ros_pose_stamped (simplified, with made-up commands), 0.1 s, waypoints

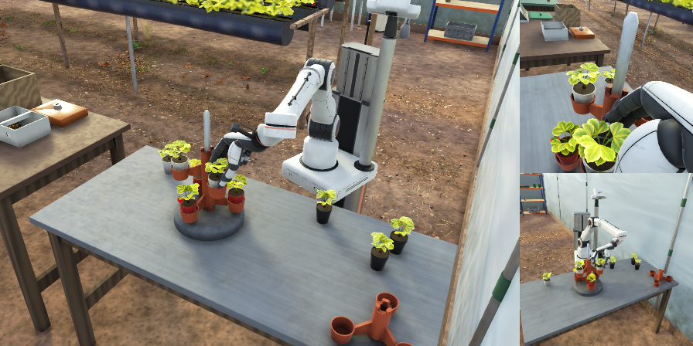R 696 84 236, 41 -19 -89, -40 -91 1, 52, tips 21 29 177, 34 103 178, 9 102 178, -15 61 79, -31 60 72. Base. Camera 1424 971 967, -61 -59 -53, -72 70 4
pose: {position: {x: 0.6961, y: 0.0841, z: 0.2364}, orientation: {x: 0.951, y: -0.200, z: 0.228, w: 0.053}}
gripper: {position: 0.0517}
thumb: {thumb_x: 0.0209, thumb_y: 0.0292, thumb_z: 0.1768}
index: {index_x: 0.0341, index_y: 0.1025, index_z: 0.1783}
middle: {middle_x: 0.0090, middle_y: 0.1021, middle_z: 0.1778}
ring: {ring_x: -0.0146, ring_y: 0.0609, ring_z: 0.0790}
little: {little_x: -0.0313, little_y: 0.0597, little_z: 0.0720}
base: {forward: 0.0000, left: 0.0000, turn_left: 0.000}

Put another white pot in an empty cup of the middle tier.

pose: {position: {x: 0.6968, y: 0.0845, z: 0.2368}, orientation: {x: 0.951, y: -0.199, z: 0.229, w: 0.053}}
gripper: {position: 0.0562}
thumb: {thumb_x: 0.0209, thumb_y: 0.0267, thumb_z: 0.1768}
index: {index_x: 0.0341, index_y: 0.1055, index_z: 0.1783}
middle: {middle_x: 0.0091, middle_y: 0.1051, middle_z: 0.1778}
ring: {ring_x: -0.0149, ring_y: 0.0614, ring_z: 0.0787}
little: {little_x: -0.0306, little_y: 0.0596, little_z: 0.0720}
base: {forward: -0.0003, left: 0.0005, turn_left: 0.000}
